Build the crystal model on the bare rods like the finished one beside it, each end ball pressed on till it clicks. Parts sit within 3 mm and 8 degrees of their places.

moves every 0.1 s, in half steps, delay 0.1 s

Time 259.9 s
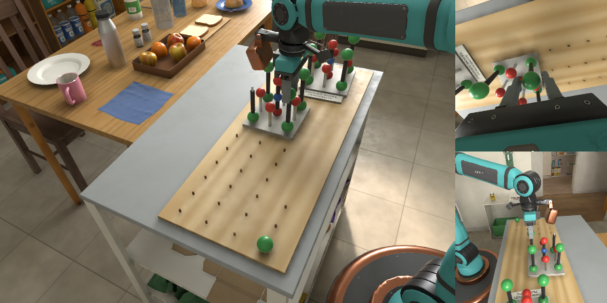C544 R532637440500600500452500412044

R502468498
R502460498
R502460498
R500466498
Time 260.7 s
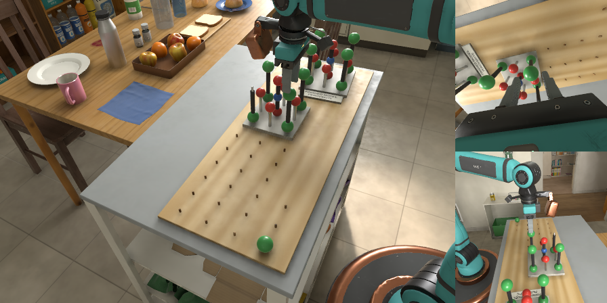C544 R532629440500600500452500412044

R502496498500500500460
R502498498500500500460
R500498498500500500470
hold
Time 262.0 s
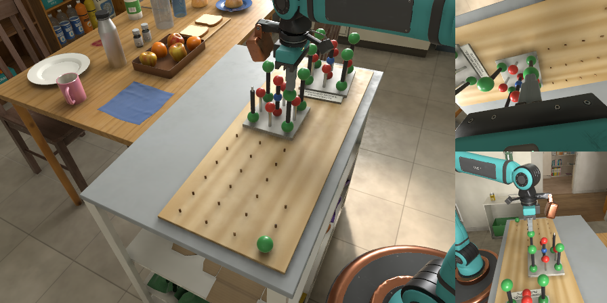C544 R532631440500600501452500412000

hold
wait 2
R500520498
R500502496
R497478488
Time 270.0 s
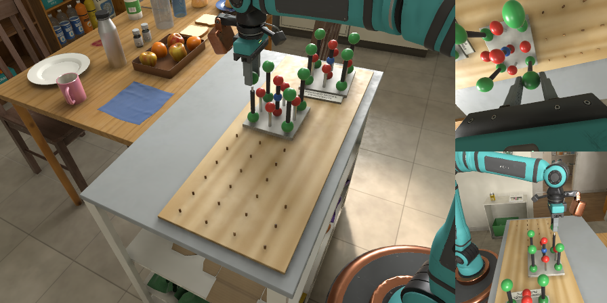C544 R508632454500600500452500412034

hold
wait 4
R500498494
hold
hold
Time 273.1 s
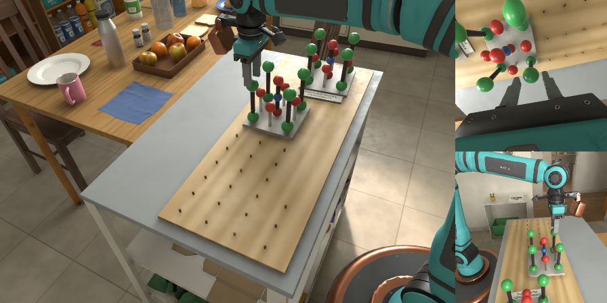C544 R508630454500600500452500412044

hold
R500494498
hold
R502496498502500500460
R502496498502500500460
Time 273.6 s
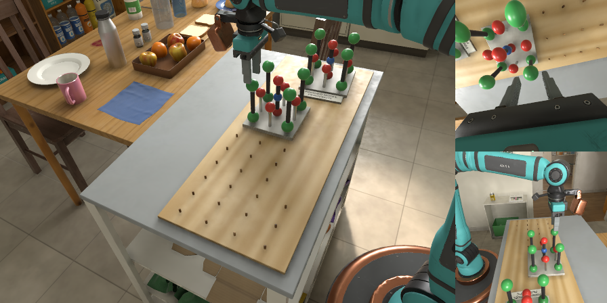C544 R508629454500600500452500412044

R502498498500500500462
hold
R500498498
hold
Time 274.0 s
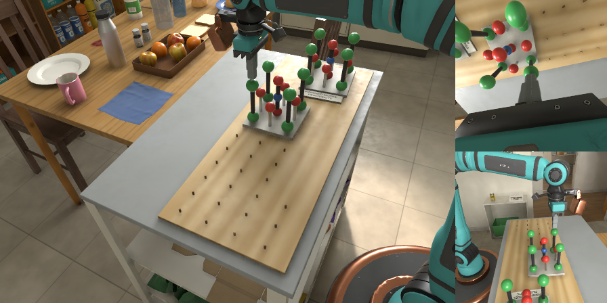C544 R508629454500600500452500412000

R500502496
R502512498
R502520498
R502526498
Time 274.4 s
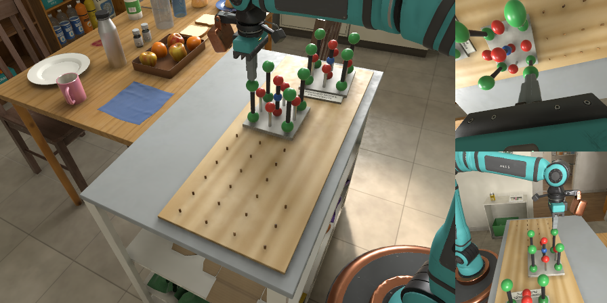C544 R508631454500600500452500412000

R502528498
R500534498
R500536498
hold
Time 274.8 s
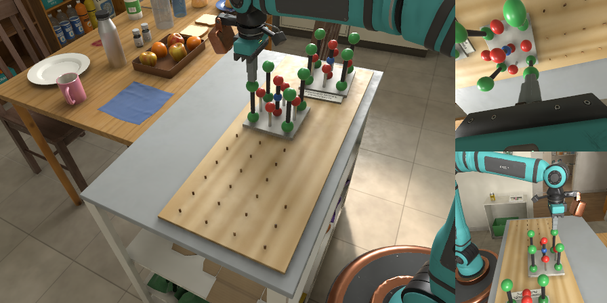C544 R508631454500600501452500412000

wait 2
R500520498
R500502498
R502472496
R501440488500500500540
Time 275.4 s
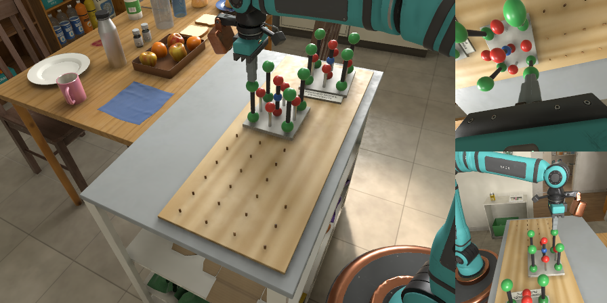C544 R508631454500600500452500412000

R502416462500500502540
R503412434502500502540
R504434412500500500522
R501454402
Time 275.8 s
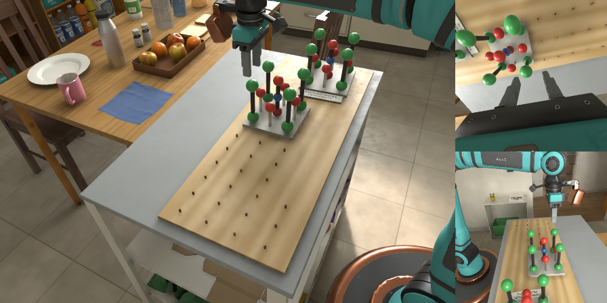C544 R508618445500600500452500412049

R502474410
R502486422
R501494444
R502496460
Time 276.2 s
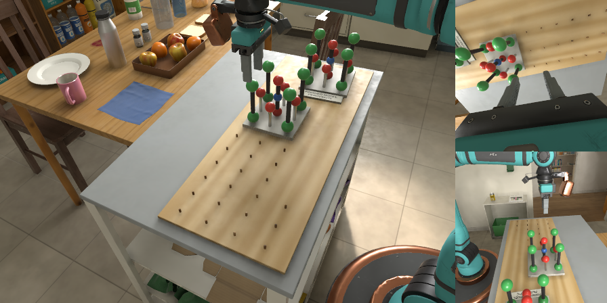C544 R508615432500600500452500412049

R501498478
hold
hold
hold
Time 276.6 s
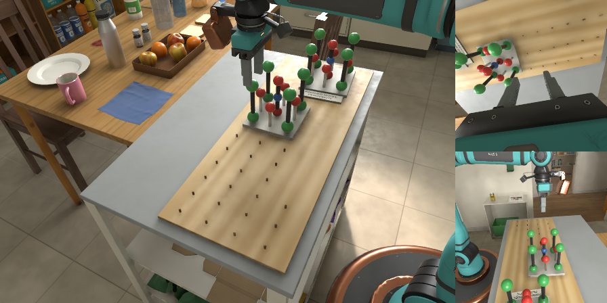C544 R508615429500600500452500412049

hold
hold
hold
hold
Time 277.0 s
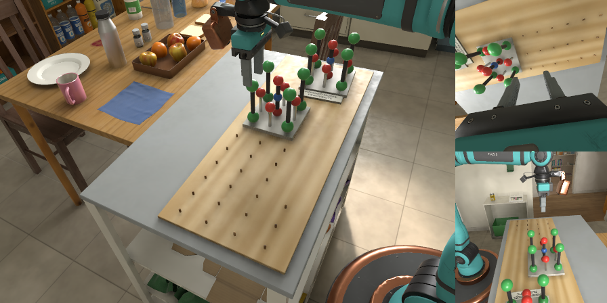C544 R508615429500600500452500412049

hold
hold
hold
hold
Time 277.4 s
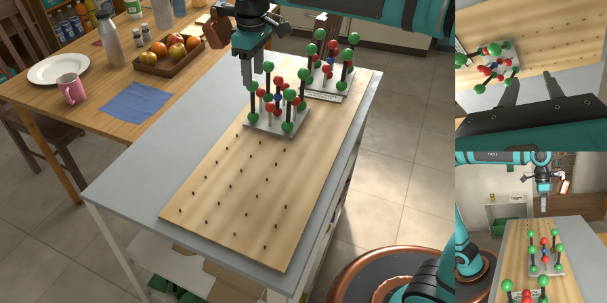C544 R508615429500600500452500412049

done
